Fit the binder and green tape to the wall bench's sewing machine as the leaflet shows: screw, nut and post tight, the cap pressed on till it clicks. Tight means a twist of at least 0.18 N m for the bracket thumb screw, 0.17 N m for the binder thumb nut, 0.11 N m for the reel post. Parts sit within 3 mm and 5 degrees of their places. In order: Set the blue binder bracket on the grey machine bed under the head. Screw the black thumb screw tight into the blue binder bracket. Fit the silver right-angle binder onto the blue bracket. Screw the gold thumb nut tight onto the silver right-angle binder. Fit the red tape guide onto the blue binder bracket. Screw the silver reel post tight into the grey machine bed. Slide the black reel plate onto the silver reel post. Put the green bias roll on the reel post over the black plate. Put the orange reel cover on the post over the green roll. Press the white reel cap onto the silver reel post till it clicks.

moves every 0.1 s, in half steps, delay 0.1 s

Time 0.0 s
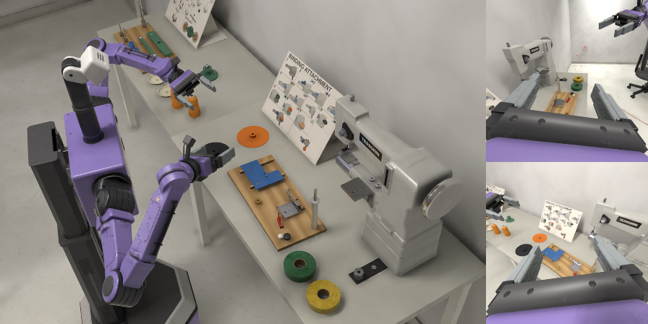C544 R460788555551529581586472456094e392830465 L442806641567507426427525437094e332807724

hold
R500496500 L500496500
R500486500e500486500 L500486500e500486500
R500470500e500470500 L500470500e500470500
R500454500e500454500 L500454500e500454500
R500442500e504444500 L498442499e500444500
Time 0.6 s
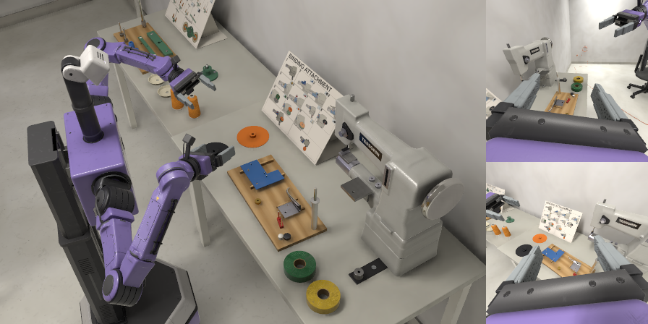C544 R460786555551529581586472456094e392828465 L442804641567507426427525437094e332805723

R500432500e506438501 L498432499e498438499
R500436500e504438500 L500436500e498440499
R500444500e502446501 L500444500e500446500
R500450500e498448499 L500450500e500448500
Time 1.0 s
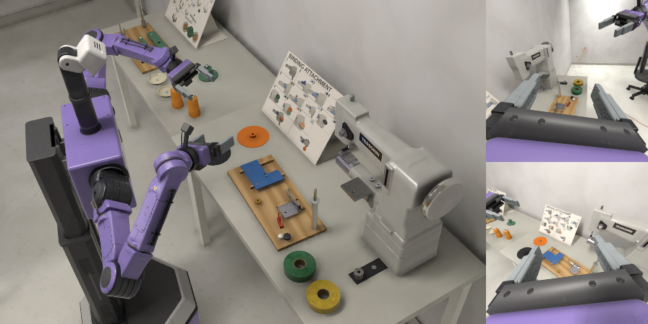C544 R460776555551529581586472456094e393819465 L442794641567507426427525437094e332795723

R500448500e500448500 L500448500e500448500
R498448499e500448500 L500448500e500450500
R498452499e500452500 L500452500e500452500
R500454500e500454500 L500454500e500454500
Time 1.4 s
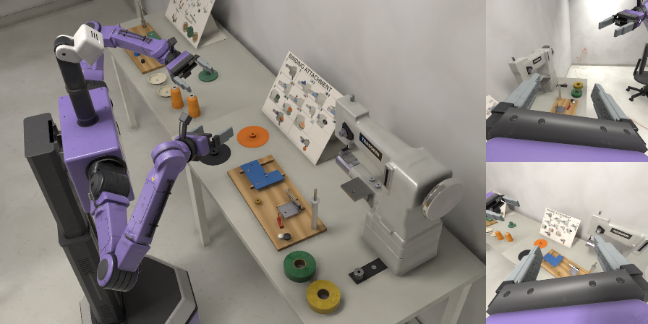C544 R460767555551529581586472456094e393810465 L442785641567507426427525437094e332787723

R499456502e500454500 L500456500e500456500
R499458502e500456500 L500456500e500458500
R500458500e500458500 L500458500e500460500
R500460500e500460500 L499460502e500460500
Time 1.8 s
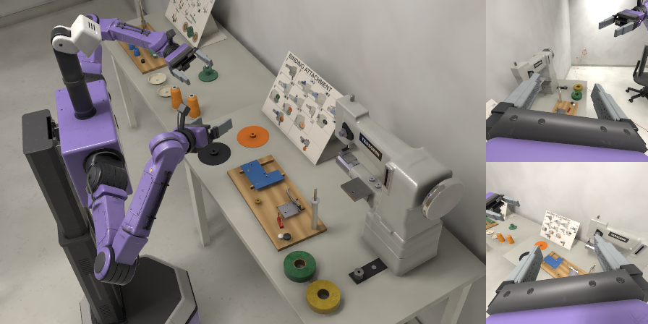C544 R460760555551529581586472456094e393802465 L442778641567507426427525437094e332779723

R500464500e496462500 L500466500e499462502
R500476500e494472499 L500476500e501470503
hold
hold
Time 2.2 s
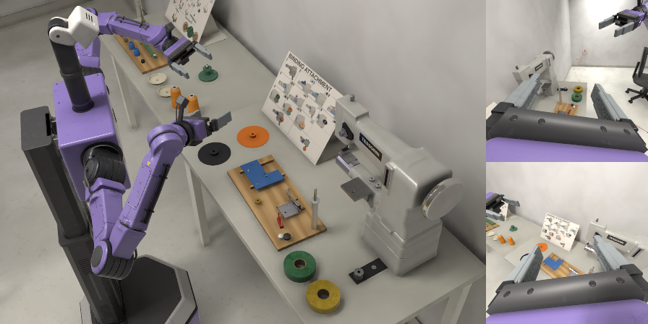C544 R460754555551529581586472456094e392796465 L442772641567507426427525437094e332773723

hold
hold
B500500499
B500500494
B500500486
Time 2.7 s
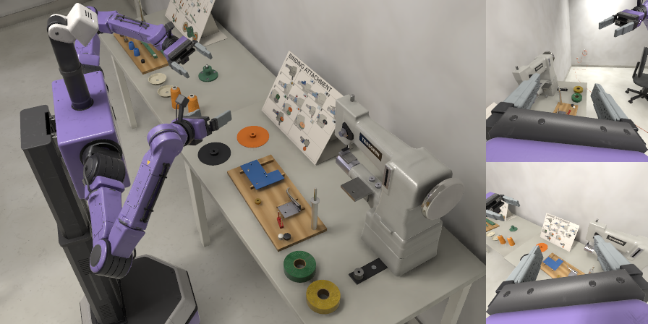C544 R460753555551529581586472456094e392796465 L442771641567507426427525437094e332772724

B500500475
R499500497 B500500464
B500500455
B500500447
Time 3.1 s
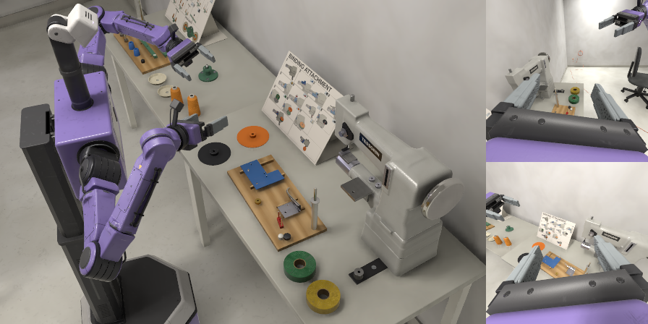C544 R457753547556529578583472451094e384796462 L445771635562507422423525441094e341772724

R499500497 L499500497 B500500439
B500500432
L499500497 B500500427
R499498497 B500500423
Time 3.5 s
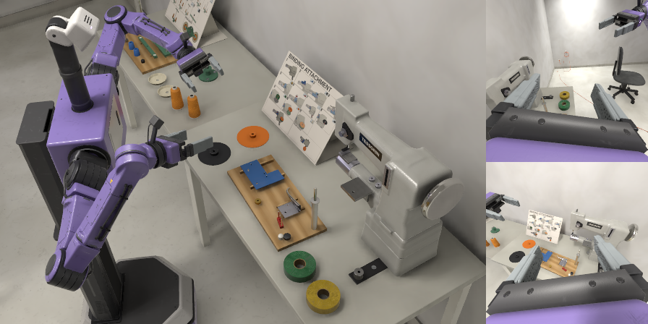C544 R448753528568529567573472438094e361796456 L451771616547507412414525456094e364772722

B500500419
B500500416
L500498500 B500500416
B500500416
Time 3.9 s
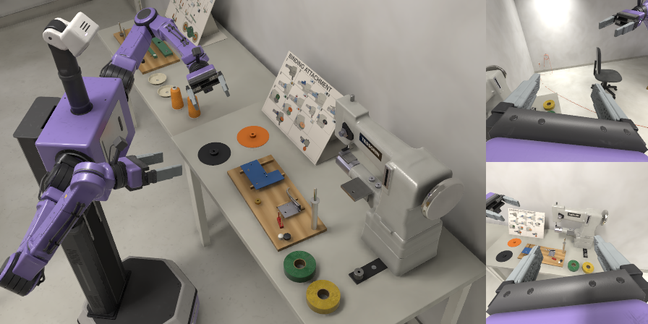C544 R431753505582529549557472422094e330796455 L454771590526507404406525477094e394772713

B500500418
L500500500 B500500421
B500500426
B500500431
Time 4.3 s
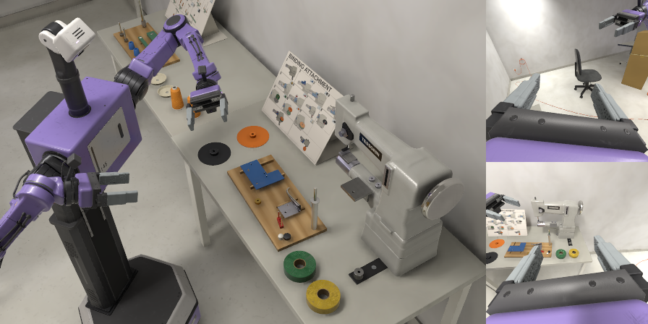C544 R409753486591529529537472411094e299796462 L451771563502507400403525500094e422772697

B500500437
B500500444
B500500453
R502500501 L501500503 B500500462
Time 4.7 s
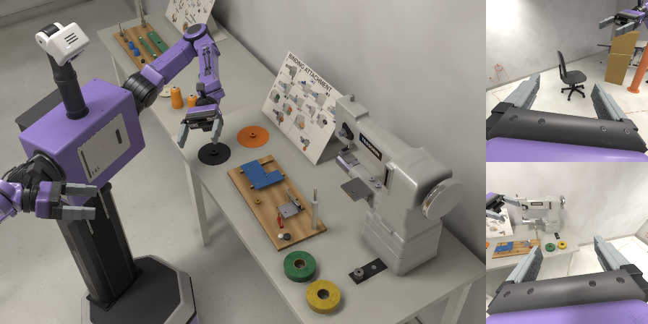C544 R388753475595529511519472406094e276796472 L445771543484507402405525518094e441772680

B500500472
R504500502 B500500482
L501500503 B500500492
R503500503 B504500498
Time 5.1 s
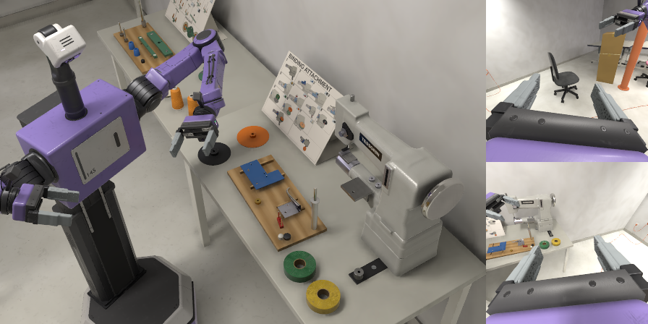C544 R378753471596529503511472405094e266796478 L440771534475507403407525526094e449772671

L501500503 B512500501
B522500501
B531500500
B540500500
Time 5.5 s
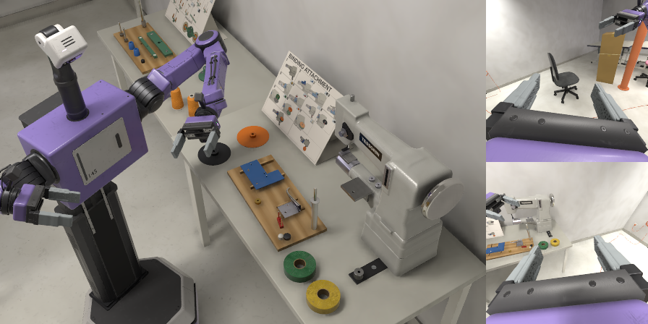C544 R381753470596529502511472405094e269796476 L443771532475507403407525526094e452772668

B548500500
B555500499
B561500499
B565500499
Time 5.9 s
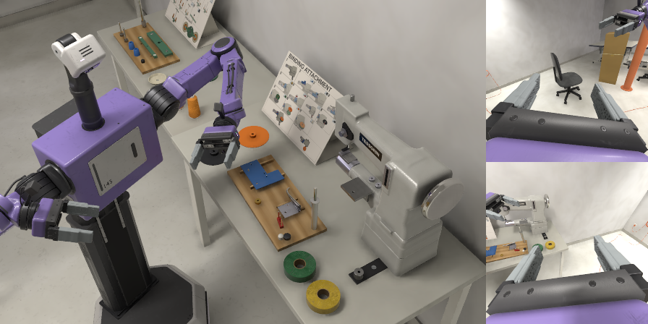C544 R396753457596529502510472404094e284796464 L458771519475507404407525526094e467772656

B569500499
B571500499
B573500499
B572500499
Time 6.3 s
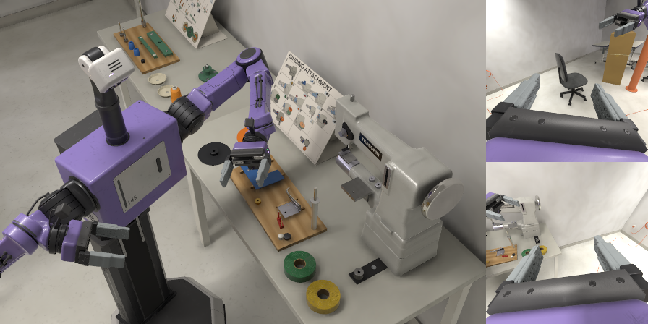C544 R418753439596529502510472404094e305796446 L480771501474507404407525527094e489772638

R500500500 B570500499
B567500499
B563500499
B558500499
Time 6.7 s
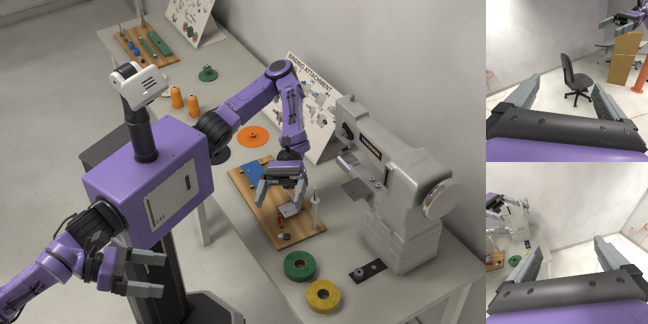C544 R441753419596529502510472404094e328796427 L503772482474507404407524527094e512772619

B551500500
B543500500
B534500500
B526500500
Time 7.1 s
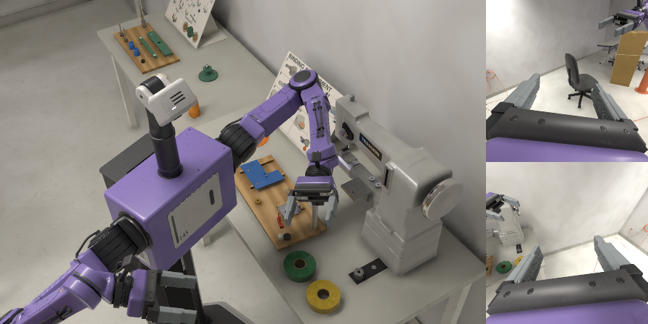C544 R458754405596529502510473404094e344796413 L520772467474507404407524527094e529772604

B516500500
B507500500
B501500504
B500500512
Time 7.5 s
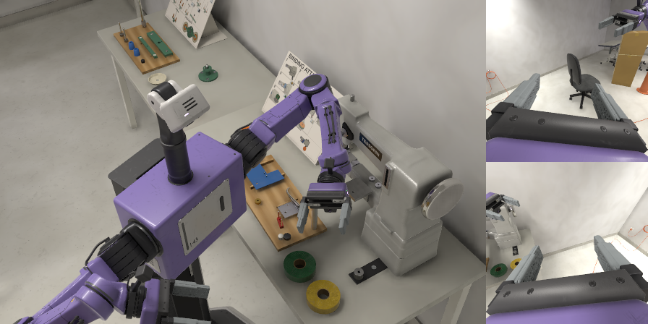C544 R463754400596529502510473404094e350796408 L526772462474507404407524527094e535772599

B500500523
R504500500 L504500502 B500500532
B500500540
B500500548
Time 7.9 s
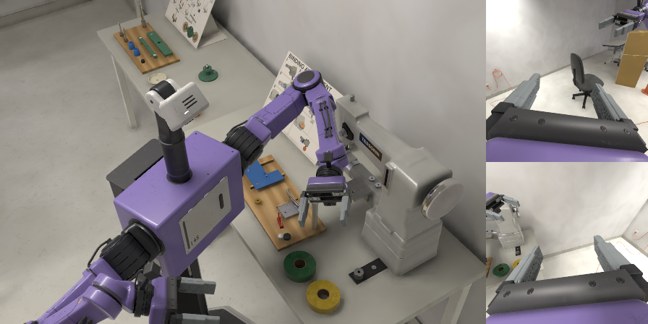C544 R469753403595529507515472405094e357796404 L528771468479507402406525522094e530772605

B500500556
R498498504 B499500563
R501500503 L501500503 B500500568
B500500574
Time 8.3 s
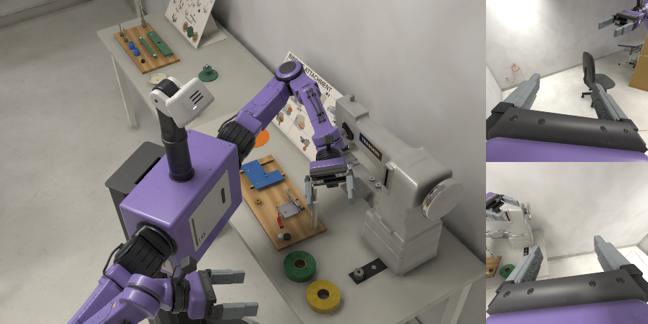C544 R487753411593529522530472409094e375795395 L535771485495507400403525507094e515772621

B500500578
R502500501 B500500582
B500500584
B500500585
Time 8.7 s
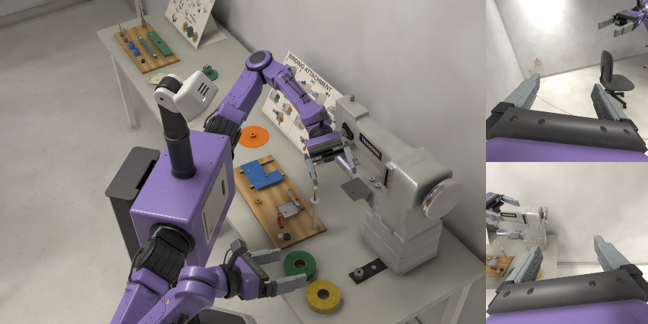C544 R510753427586529542549472418094e404795386 L540771510517507402404525485094e490772638

B500500585
B500500585
B500500584
B500500581
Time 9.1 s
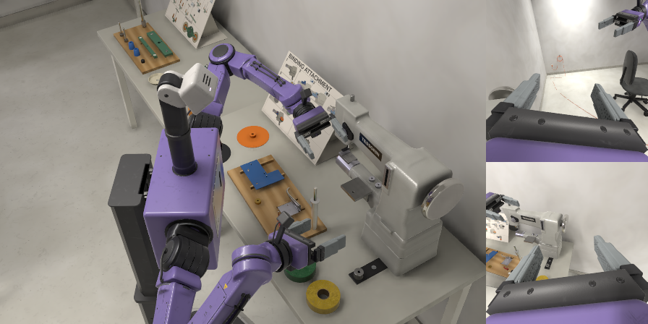C544 R529753450573529562568472432094e437795384 L538771538541507409411525462094e459772649

B500500577
B500500572
B500500567
B500500560
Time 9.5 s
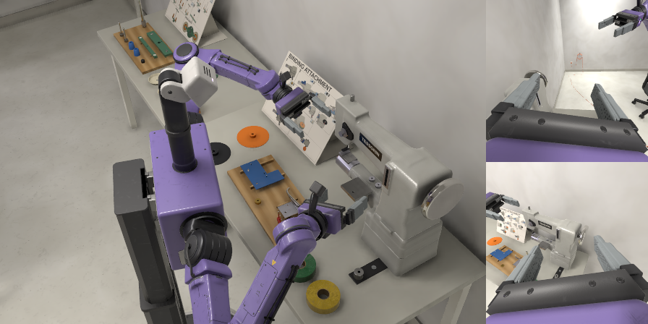C544 R542753475557529577582472449094e467795390 L531771562560507420422525443094e429772653

B500500553
B500500545
L501500498 B500500538
R499500497 B500500529
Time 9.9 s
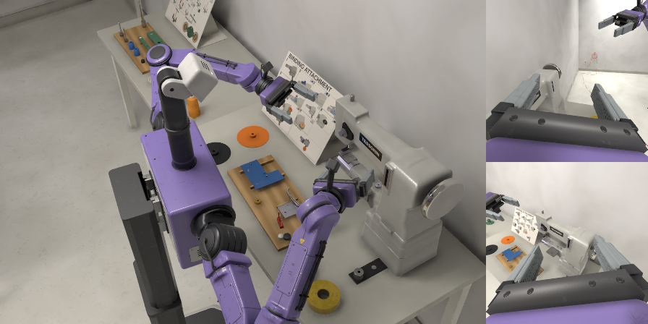C544 R547753494544529585589472463094e487795398 L523771578572507431432525431094e407772652

B500500519
L501500498 B500500509
R500500496 L502500496
hold
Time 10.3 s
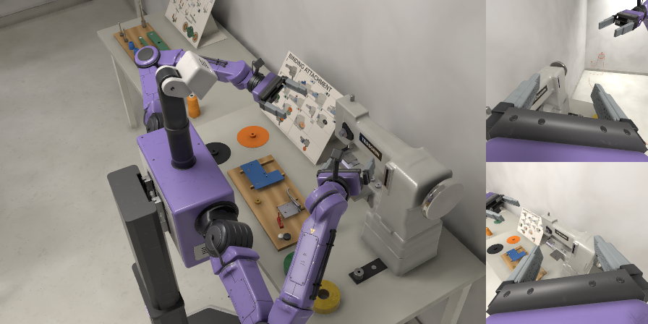C544 R549753501539529587591472469094e494795402 L519771584576507436436525427094e399772650

hold
hold
hold
R510526502497504505500 L508518510496492505481
R521554503495506511500 L517540521493486510500
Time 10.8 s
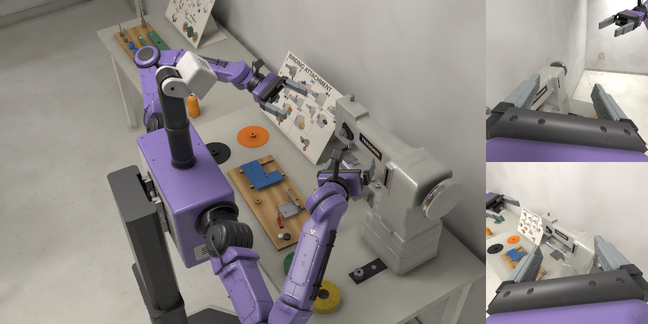C544 R549753501539529587591472469094e494796402 L519771584576507436436525427094e399772650

R536592503492512516500 L526568534490476517500
R544614505489514519500 L532590546487468523500
R548632507487518523500 L531608552486462525500
R546638506487520523500 L527618556486460525500
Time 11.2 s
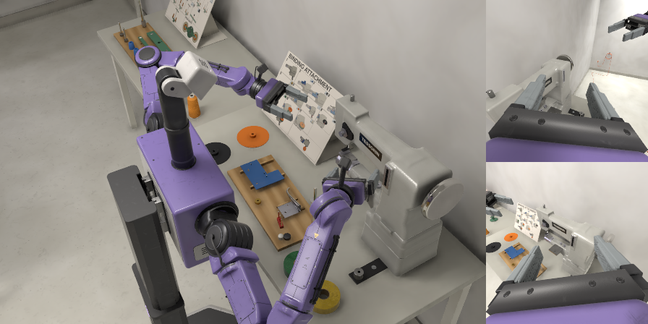C544 R554766501541535584591478464094e492798401 L523781588582510444443516419075e399772650

R543640507486522525500 L518628557488460525500
R539642507487522523500 L511634558488460525500
R535642510487522523500 L504638559490458526500
R530644512488524521500 L498640561490458526500
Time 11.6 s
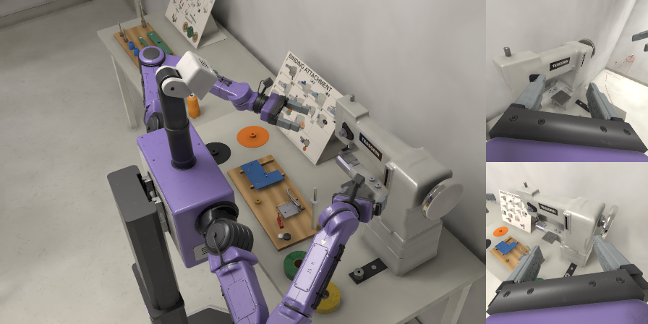C544 R561789502545547576589488455094e489799401 L526801598591519463461502408075e401773651

R522644515488526521500 L490642559493460525500e523516506
R515644516488528521500 L485642557495460524500
R508644517489528519500 L478642556496462522500
R502644519489528519500 L472640555497462521500
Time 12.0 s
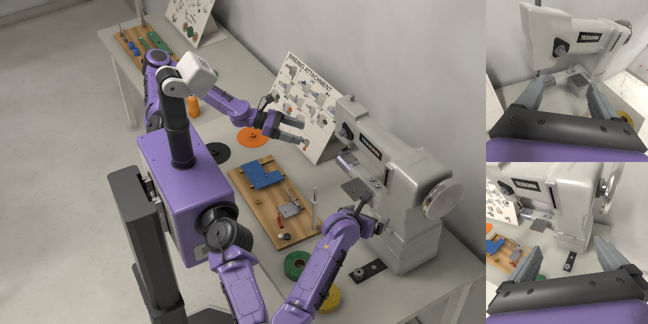C544 R566813504548557566582495444094e491797401 L525825608594531483484494401075e404777652

R495644520490528517500 L466640555499462522500
R487644523491528515500 L461638555500464520500
R480642524489530515500 L455636554502464521500
R476640524490530513500 L450634552502464519500
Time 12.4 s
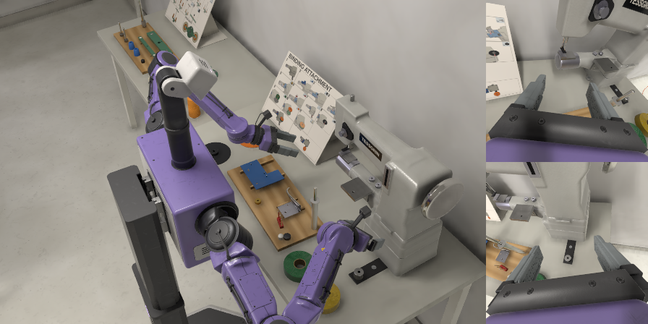C544 R565837508552566554573500431094e499793404 L520848617591542503507492401075e410780653

R471638524490530511500 L443632551502464519500
R469636525492530512500 L438628548503466517500
R466626526493528510500 L436618543504468515500
R469610525494526508500e587518589 L435604536505472513500e531526499
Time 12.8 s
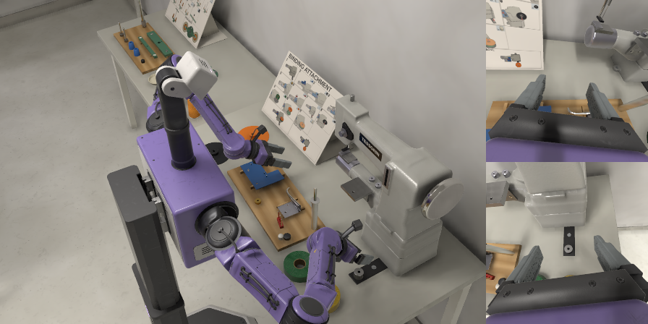C544 R561861512555573541560501420094e515787414 L512870626584551521528495404075e419785654

R473588521496520505500 L444582527504476511500e542530495
R478566514497516503500 L456560519503482508500e528526496
R486538507 L473534510502488505500e519514498
R492518503
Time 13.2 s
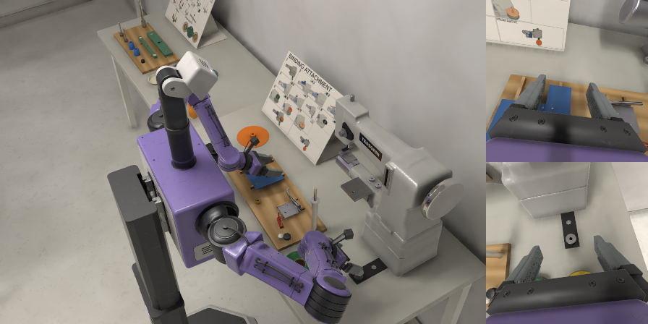C544 R557877515557576532549500413094e528790427 L502885631576555534541499409075e425791654

hold
hold
R500500500
hold
L507506503
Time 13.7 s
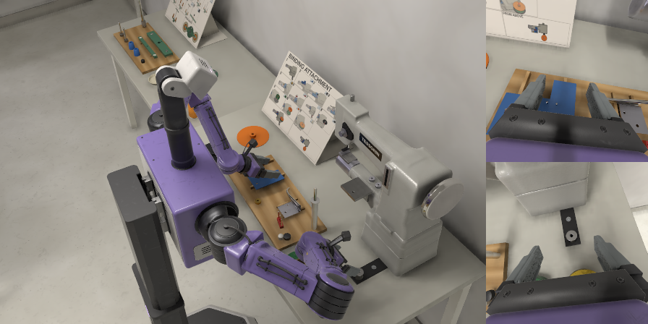C544 R556879516557576530547500412094e529791429 L500887632575556536544500410075e426792653

L518520508500502500500
L524536511
L523550508
L515554505
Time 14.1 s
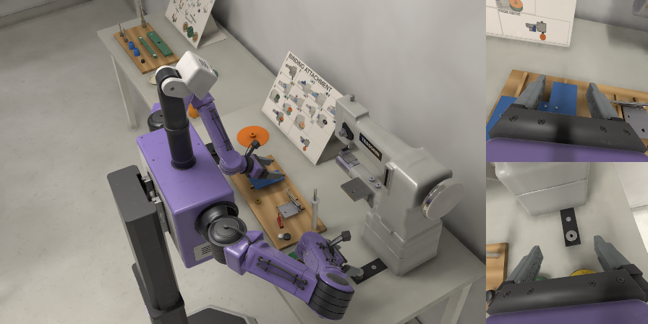C544 R556879516557576530547500412094e529791429 L503891633575556536543500410075e429793653

L507550503
L502536501
hold
L498508499
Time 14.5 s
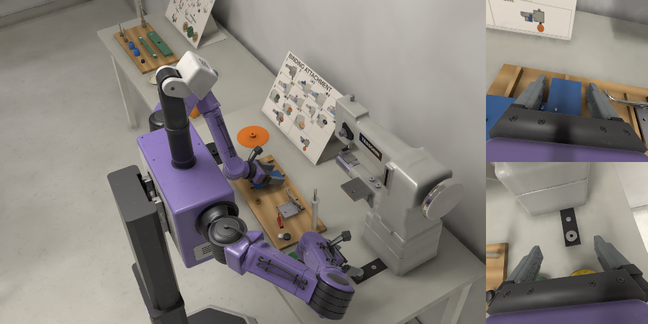C544 R556879516557576530547500412094e529791429 L505899634575556536543500410075e435798651

hold
hold
hold
L500500500500500500460
L500500500500500500460
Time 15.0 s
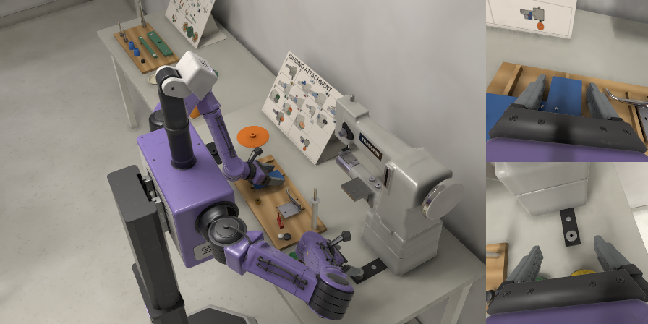C544 R556879516557576530547500412094e529791429 L505899633575556535543500410075e435798651

L500500500500500500460
L500500500500500500490
L500500500500500500490
L500500500500500500490
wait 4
L500476500
L503448499
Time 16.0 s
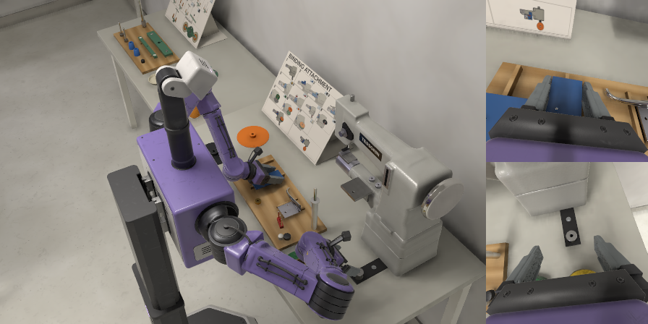C544 R556879516557576530547500412094e529791429 L505899633575556535543500410056e435798651

L518420489
L538404476502498501500
L562400461
L581402449
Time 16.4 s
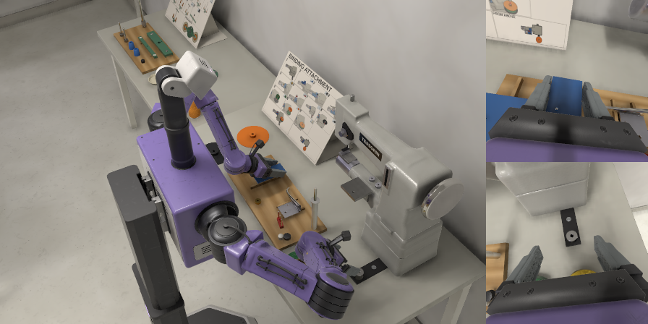C544 R556879516557576530547500412094e529791429 L508887632575556536543500410056e432792652

L593410442500498500500
L597416437500498500500
L599422433
L602426432502498501500
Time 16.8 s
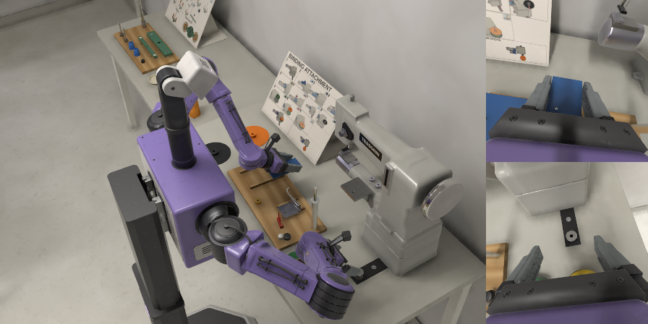C544 R556879516557576530547500412094e529791429 L523872622574556537545500410056e441785650

L602430428
L602434426502498501500
L601438424499498502500
L602442422499496502500
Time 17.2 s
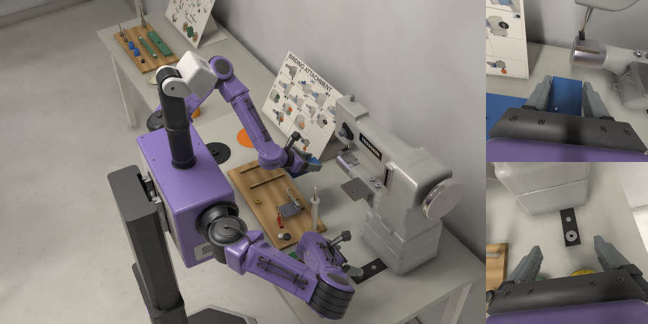C544 R556879516557576530547500412094e529791429 L540861611574555538546500411056e456780643

L600448416
L598454411500498500500
L595466405500498500500
L589474402
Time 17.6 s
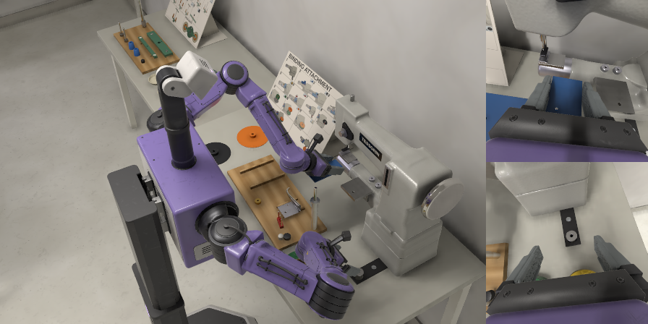C544 R556879516557576530547500412094e529791429 L557853597573556540548500412056e469778631

L578486408500498500500
L564494419502498501500
L550502435
L536502451
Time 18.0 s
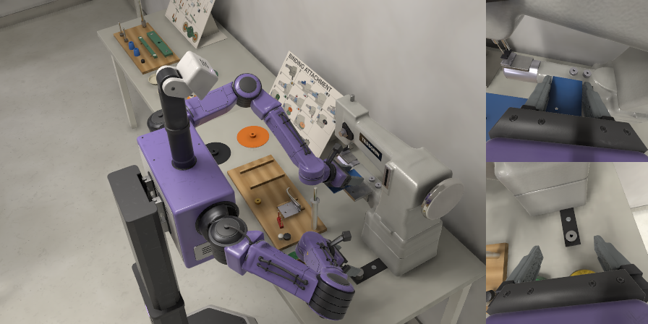C544 R556879516557576530547500412094e529791429 L571851582572556541549500413056e480781617

L521502470
L508500488500500500500
hold
hold
